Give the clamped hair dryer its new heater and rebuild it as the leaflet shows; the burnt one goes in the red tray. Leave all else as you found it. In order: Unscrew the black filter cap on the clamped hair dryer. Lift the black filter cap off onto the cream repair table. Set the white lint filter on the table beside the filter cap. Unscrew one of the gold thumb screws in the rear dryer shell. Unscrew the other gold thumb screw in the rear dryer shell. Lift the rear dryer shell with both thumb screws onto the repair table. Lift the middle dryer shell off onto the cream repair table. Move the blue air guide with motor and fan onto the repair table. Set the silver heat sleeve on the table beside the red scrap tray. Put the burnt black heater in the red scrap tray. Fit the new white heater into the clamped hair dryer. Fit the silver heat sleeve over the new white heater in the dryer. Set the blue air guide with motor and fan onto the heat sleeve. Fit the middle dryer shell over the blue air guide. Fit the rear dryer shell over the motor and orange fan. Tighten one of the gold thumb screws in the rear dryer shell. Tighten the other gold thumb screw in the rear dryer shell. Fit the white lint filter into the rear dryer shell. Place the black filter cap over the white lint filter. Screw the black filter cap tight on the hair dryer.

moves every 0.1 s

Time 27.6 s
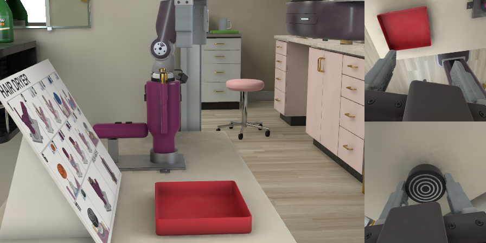C511 R487583630500600500412500548062e511460628 L505515508500600500528500596094e552407518

hold
hold
R500505500
R500511500
R501512500
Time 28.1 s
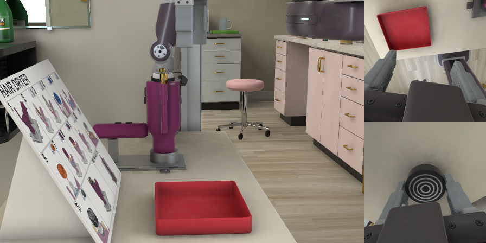C511 R487585630501600500412501548062e511462628 L505515508500600500528500596094e552407518

R501510500
R501505500
hold
hold
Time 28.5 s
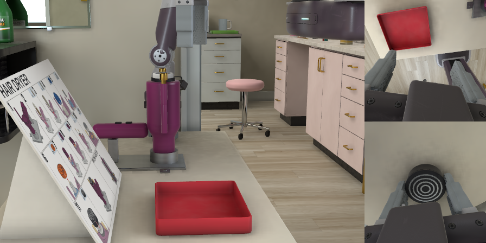C511 R487588630501600500412501548062e511465628 L506516508500600500528500596094e552407518

hold
R501501500500500500515
R501500500
hold
hold
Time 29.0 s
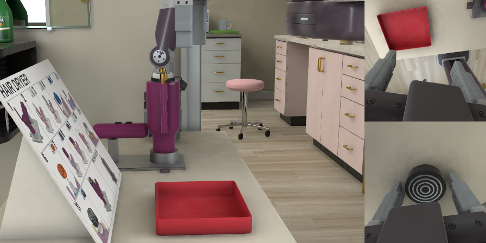C511 R487588630501600500412501548077e511465628 L505516508500600500528500596094e552407518

hold
hold
hold
R501490500
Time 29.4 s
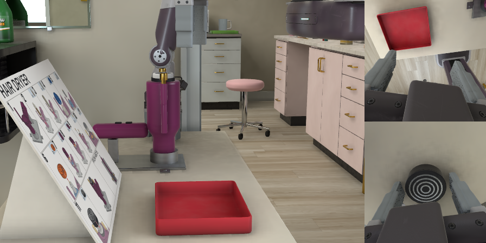C511 R487587630501600500412501548077e511465628 L505516508500600500527500596094e552407518

R501480500
R501468499500501501500
R501458498500502500500
R501452495500503500500
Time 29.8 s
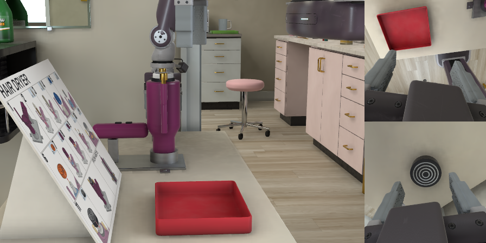C511 R487572629500600500413500549077e512452627 L505515508500600500527500596094e552407518

R501451492500503499500
R501451489500503499500
R502452485500503499500
R502453480500503499500
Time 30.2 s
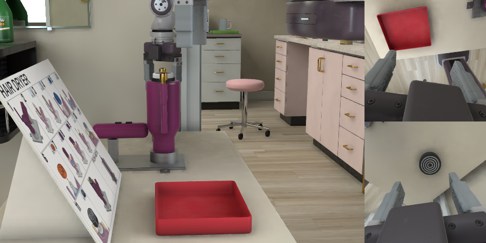C511 R487551624500600500415500553077e518433623 L505516508500600500527500596094e552407518

R502455476500503499500
R502459471499503500500
R502462466499503500500
R502466462500503499500
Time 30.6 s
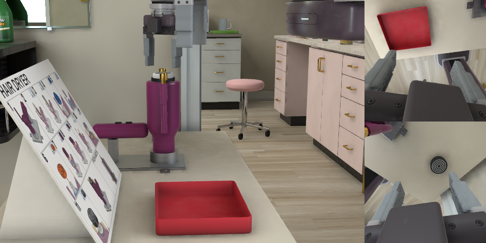C511 R487533611499600500418499557077e527420615 L505515508500600500527500596094e552407518

R502471458500503499500
R502476454499503499500
R502481453499503499500
R502488451499503500500
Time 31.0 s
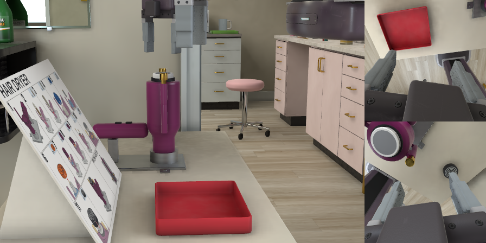C511 R488524591500600501421500561077e532415605 L505516508500600500528500596094e552407518

R502494451499504500500
R502502454499504500500
R502509461499503500500
R502513476499502500500
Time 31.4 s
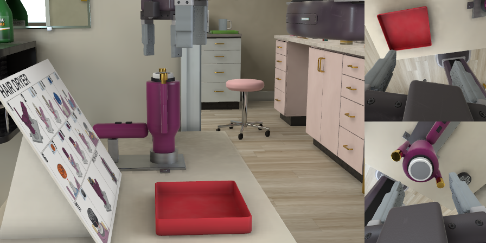C511 R489526572500600500424499565077e533418594 L505516508500600500528500596094e552407518

R501513489499502500500
R501508497
hold
hold
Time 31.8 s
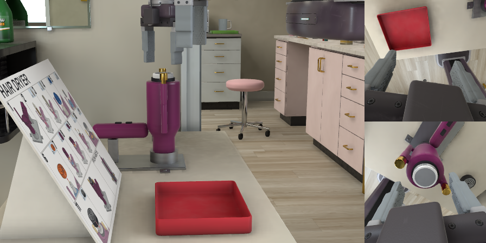C511 R489529571500600500425500566077e531421592 L505516508500600500528500596094e552407518

hold
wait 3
R501500501
hold
R501499501
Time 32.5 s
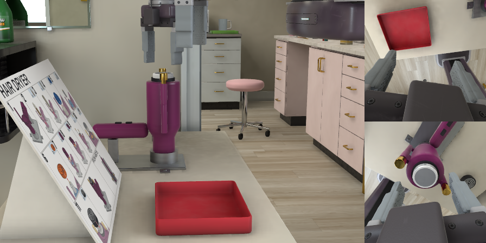C511 R489529571500600500425500566077e531421592 L505516508500600500527500596094e552407518

hold
hold
R501507501500500500485
R501515501
R501517501
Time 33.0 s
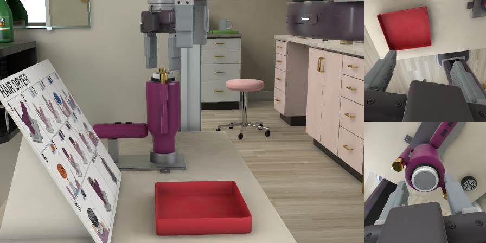C511 R489534571500600500425500566062e530423592 L505516508500600500528500596094e552407518

R501515501500500500500
R501508501
R501502500
hold
hold
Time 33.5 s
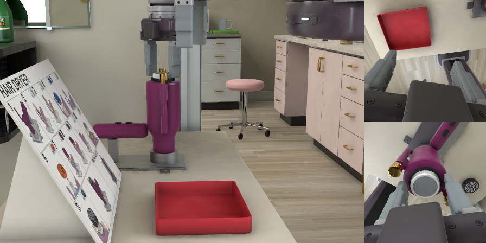C511 R489537571500600500425500566062e529426591 L506516508500600500528500596094e552407518

R501499501500500500477
hold
hold
hold
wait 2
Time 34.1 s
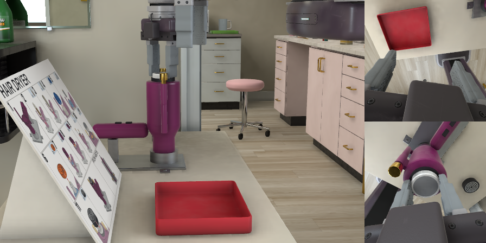C511 R489537571500600500425500566045e529426591 L505516508500600500528500596094e552407518

hold
hold
R501499501500500500492
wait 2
R501490500
R501481501
R502477502500502500500
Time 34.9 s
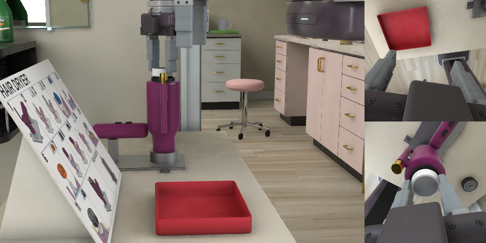C511 R489533571500600500425500566045e530423592 L505516508500600500528500596094e552407518

R503476504500504500500 L501499502500501500500
R506481514500507500500 L498501510500508500500
R510488527500511500500 L495503520500515500500
R514495539500513499500 L491506533500518500500
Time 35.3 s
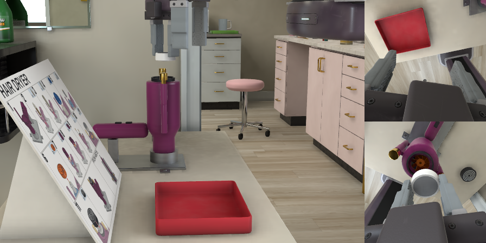C511 R491525577499600500433500574045e534416596 L504517512500600500539500592094e551408520

R517500547500514499500 L487508544500519501500
R518506550501513500500 L486510549500518501500
R518510550501513500500 L486511550500518500500
R518515548501513500500 L485512550501519500500
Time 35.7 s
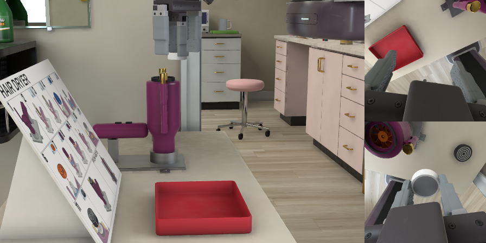C511 R497527595500600499447500585045e536412607 L499520529500600499560501580094e544412530

R518519545501513500500 L485513550501518500500
R517524543501513500500 L486513548501518501500
R515529541501513500500 L487513543501519501500
R514533538501513500500 L491512531501519501500
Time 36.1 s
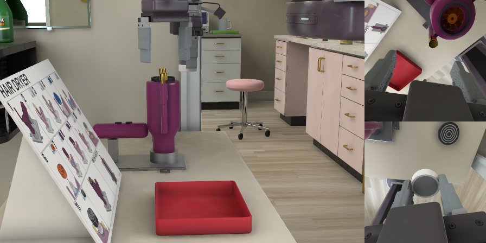C511 R504536615500600499465501594045e532416618 L492526551500600499580500560094e538420541

R514537534501513500500 L495509519501520501500
R512541529501514500500 L498504508501532500500
R510544524501514500500 L501501501500546500500
R509547519501513501500 L501500499500551501500
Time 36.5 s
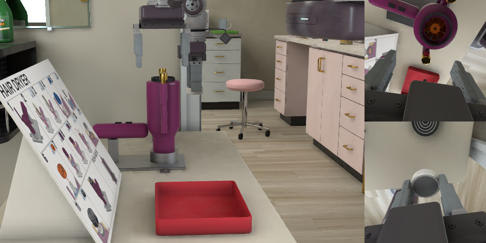C511 R509553629501600500485501599045e524430628 L489530558500600500598500520094e536423544

R507548515501513501500 L501499500500552500500
R505548511500513501500e481546514 L501499500500553500500e499502500
R503543506500513501500e483542509 L501499499500552500500
R502533502500513501500e488533505 L501499499500551500500
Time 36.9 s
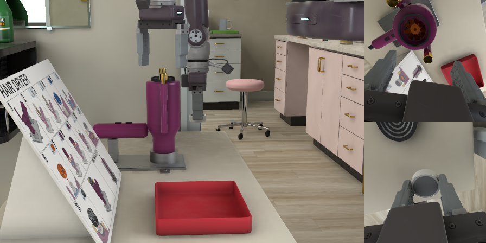C511 R512577635501600500508500600045e516449634 L489530558500600500576500435094e536423544

R501522500500512501500 L501499499500552500500
R501510500500508500500 L501499499500553500500
L501499499500548500500
R501500499 L501499499500529500500
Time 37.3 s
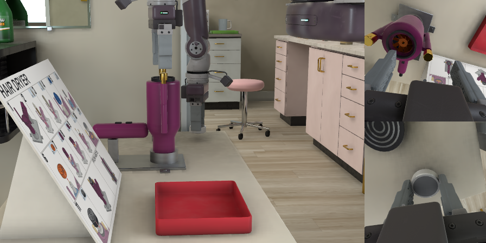C511 R512583636500600500520500598045e514455635 L489530558500600500509500400094e536423544

R501500499 L501499499500510500500
hold
L501499499501500501500
hold
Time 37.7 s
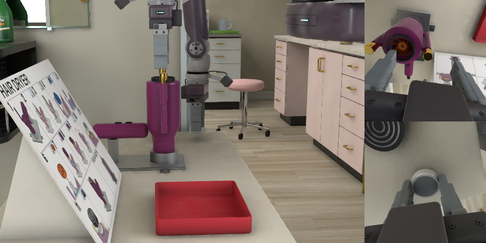C511 R512583636500600500520500598045e514456635 L489530558500600500499500400094e536423543

hold
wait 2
R501499499
R501498498
hold
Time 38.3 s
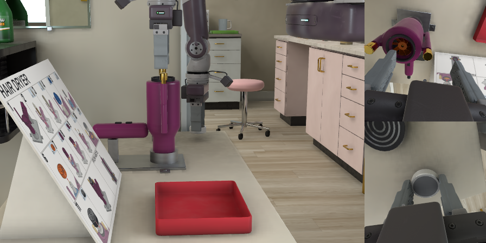C511 R512583635500600500520500598045e514455635 L489530558500600500500500400094e536423543

R501499499
hold
L501500499
R501503500 L502502498500500500460
R501509500 L504505496500500500460
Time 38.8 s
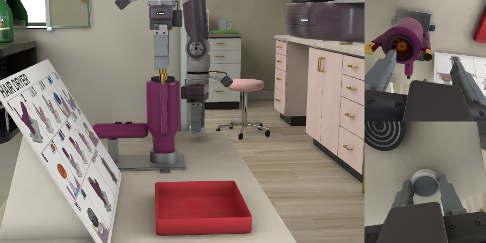C511 R512583635501600499520500598045e514456635 L489531558500600500500500400088e536423543

R500512499 L504508496500499500460
R500511499 L503509497500499500470
R501507499 L502510498
L501510499499500500500
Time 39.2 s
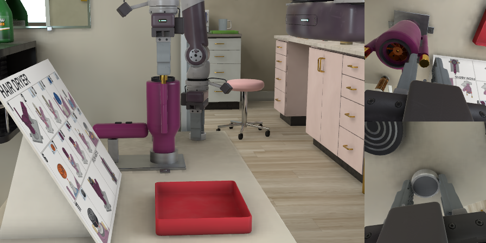C511 R511588635500600500520500598045e514460635 L490535557500600500500500400028e535425543

R502502500 L500507500
hold
hold
hold
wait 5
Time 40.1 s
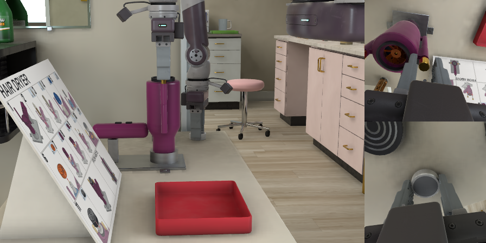C511 R512588635500600500520500598045e514460635 L490537557500600499500499400028e534427544

R501501499500500500517 L500499500500500500472
R501500499 L500499500500496500500
L501499499500478500500
L501499499500458500500
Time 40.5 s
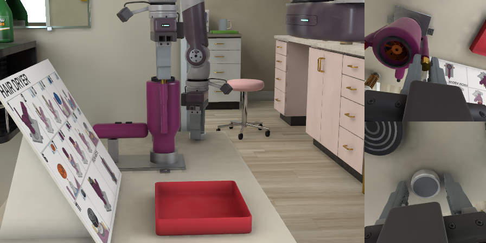C511 R511588635500600500520500598062e514461635 L490537557501600499524499403016e534427544

L501499499501449500500
L501499499501447500500
R501499500 L501499499500446500500
L501499499500447500500
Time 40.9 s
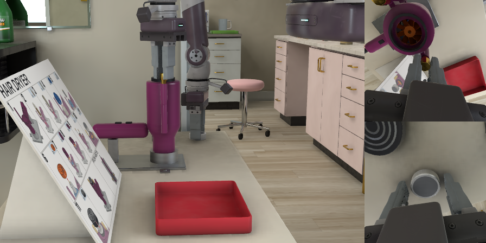C511 R512588635500600500520500598062e514461635 L490537557501600500587500451016e534427544

L501499499500447500500
L501499499500447500500
L501499499500448500500
L501499499500447500500
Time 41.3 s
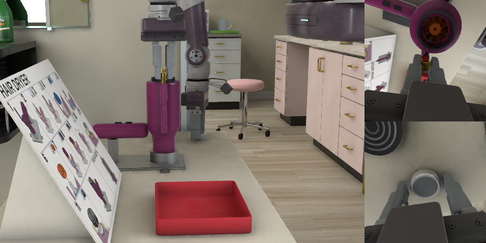C511 R512588635500600500520500598062e514461635 L490537557500600500598500519016e534427544

L501499499500446500500
L501499499500447500500
L501499499500447500500
L501499499501448500500
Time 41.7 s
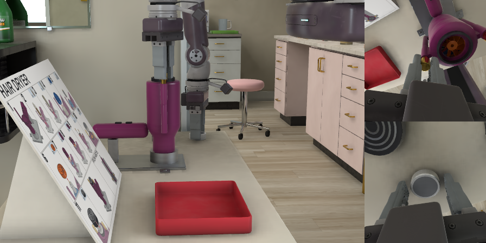C511 R512588635500600500520500598062e514461635 L490537557500600500545500590016e534427544

L501499499501448500500
L501499499500447500500
L501499499500447500500
L501499499501447500500
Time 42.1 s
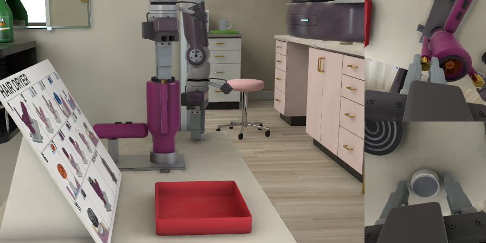C511 R512588635500600500520500598062e514461635 L490537557500600500466500594016e534427544

L501499499500447500500
L501499499500447501500
L501499499500447501500
L501499499500448500500
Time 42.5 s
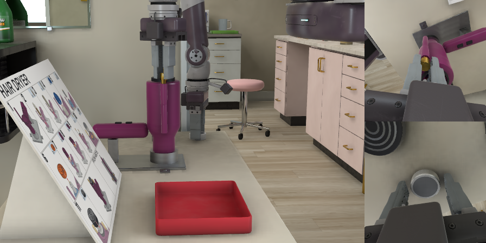C511 R512588635500600500520500598062e514461635 L490537557500600500408500540016e534426544

L501499499501447500500
L501499499500446501500
L501499499500446501500
L501499499500448500500
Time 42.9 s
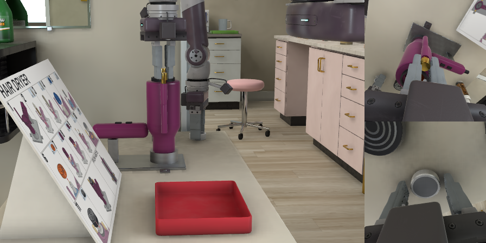C511 R512588635500600500520500598062e514461635 L490537557500600499408500460016e534426544

L501499499500447500500
L501499499500451501500
L501499499500470501500
hold
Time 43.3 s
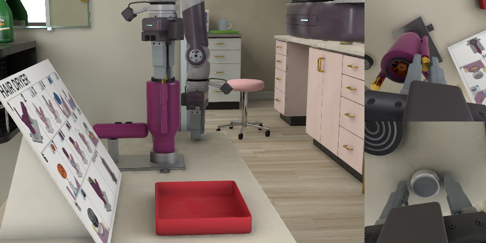C511 R512588635500600500520500598062e514461635 L490537557500600499444500417016e534427544

hold
L501499499500500500500
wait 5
L501499498
hold
hold
R501491499 L501499498500500500510
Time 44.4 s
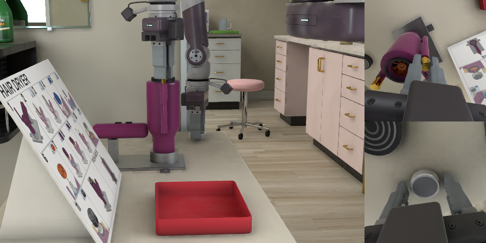C511 R512588635500600499520500598062e514461635 L490537557500600500444500417016e534427544

R501483499 L501499498500504500500
R501477499 L502499499500523500500
R501472499 L502499499500543501500
R501470500 L501499499500553501500
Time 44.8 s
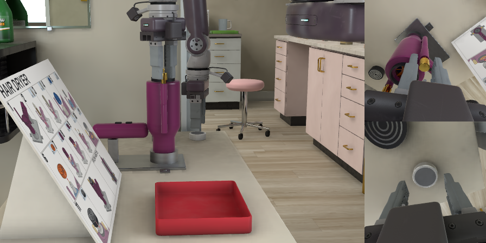C511 R512578635500600500520500598062e515451634 L490537557500600500419500441026e534426544

R501471500 L501499499500554500500
R501471499 L501499500500554500500
R501470499 L501499500500555500500
R501471499e517474496 L501499499500554500500e498501500
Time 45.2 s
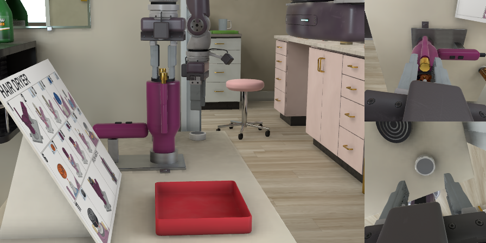C511 R512567635500600500520500598062e519438634 L490536557499600500401500510026e534426544

R501472499500500500500e518475496 L501499499500554500500
R501476499e512480497 L501499499500555500500
R501483499e507486499 L501499500500555500500
R501492500 L501500500500554500500
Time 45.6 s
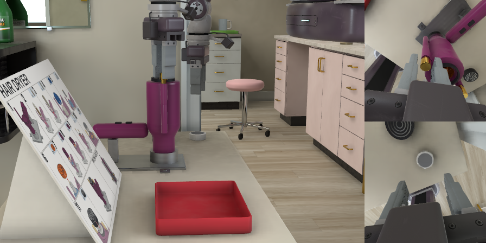C511 R512556635500600500520500598062e525429632 L490536557500600500449500586026e534426544

R500497500 L501500500500555500500
L501499499500555501500
L501499499500555501500
L501499499499555500500
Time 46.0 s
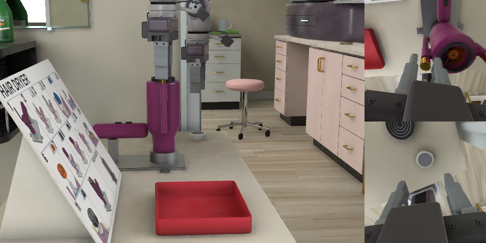C511 R512555635500600500520500598062e525429632 L490536557500600501530499595026e534426543

L501499499499555500500
L501499500500554500500
L502499499500554500500
L502500499500554500500
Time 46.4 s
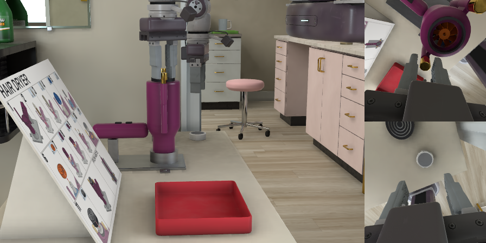C511 R512555635500600500520500598062e525429632 L490536557501600500591499541026e534426544

L501500499500554500500
L501499499500555501500
L501499499500555501500
L501499500500555500500
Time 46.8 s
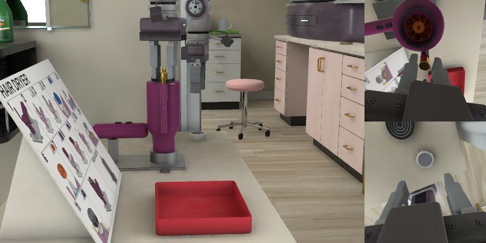C511 R512555635500600500520500598062e525429632 L490537557500600500595500469026e534426544

L501499500500550500500
L501499499500531500500
L501499499
L501499499500501501500
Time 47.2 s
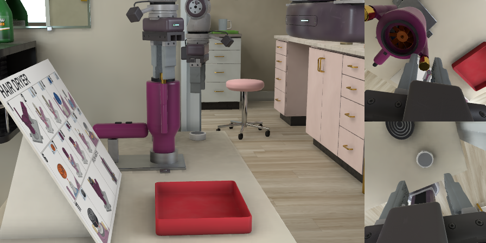C511 R512555635500600500520500598062e525429632 L490537557501600500562499422026e534426544

hold
L501499500500500500500
hold
hold
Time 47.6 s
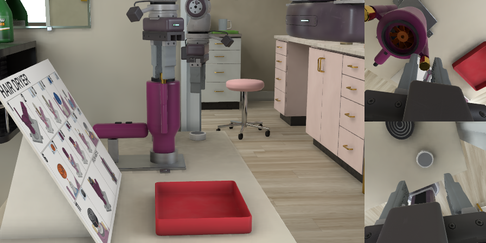C511 R512555635500600500520500598062e525429632 L490536557500600500562500421026e534426544

L501499499500500500474
hold
hold
hold
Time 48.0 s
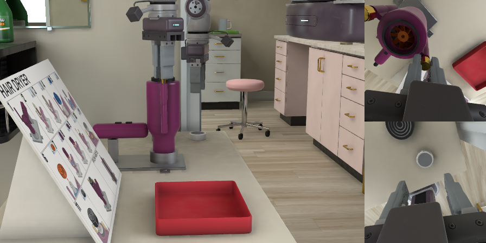C511 R512555635500600500520500598062e525429632 L490536557500600500562500421016e534426544

L502499499500496500500
L502499499500477500500
L502499499500456500500
L502499499500447500500
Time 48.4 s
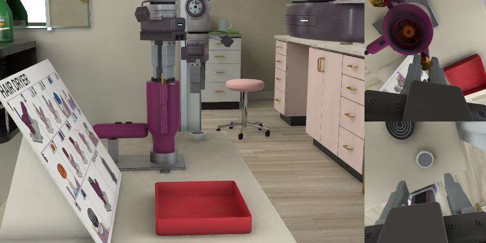C511 R512555635500600500520500598062e525429632 L490536557500600500579500439016e534426544

L502499499500445500500
L501499499500445500500
L501499499501446500500
L501499499501446500500
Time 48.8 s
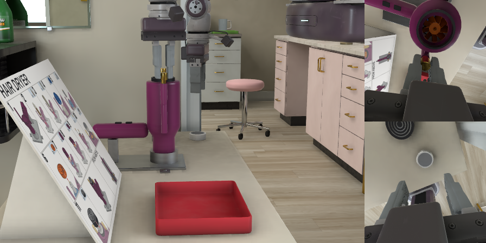C511 R512555635500600500520500598062e525429632 L490536557500600500596500527016e534426544

L501499499500445500500
L501499499500445500500
L501499499500446500500
L501499499501446500500
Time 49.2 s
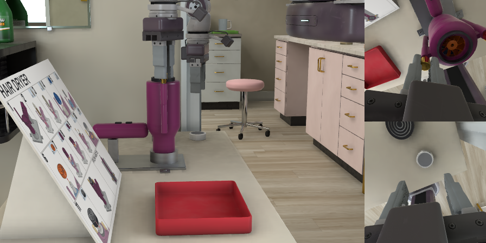C511 R512555635500600500520500598062e525429632 L490536557500600500544500590016e534426544

L501499499501445500500
L500499499500445500500
L500499499500446500500
L500499498501445500500
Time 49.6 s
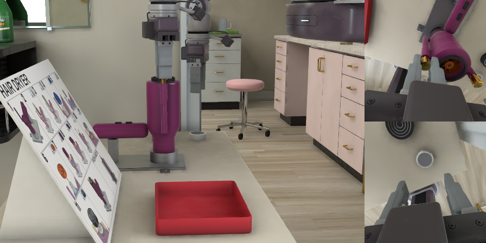C511 R512555635500600500520500598062e525429632 L490536557500600500462500593016e534426544

L500499498501445500500
L501499498500445501500
L501499498500446501500
L501499498500446500500
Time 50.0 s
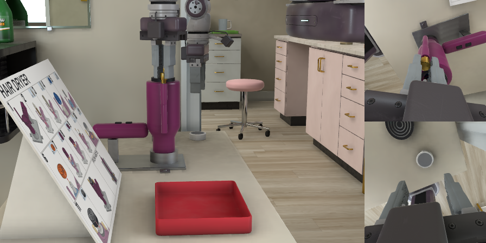C511 R512555635500600500520500598062e525429632 L490536557500600500406500534016e534426544

L501499498500445500500
L501499498500445500500
L501499498500446500500
L501499498500446500500
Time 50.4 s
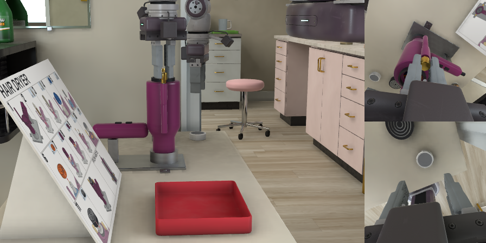C511 R512555635500600500520500598062e525429632 L490536557500600500412500453016e534426544

L501499498500449500500
L501499498500468500500
hold
hold
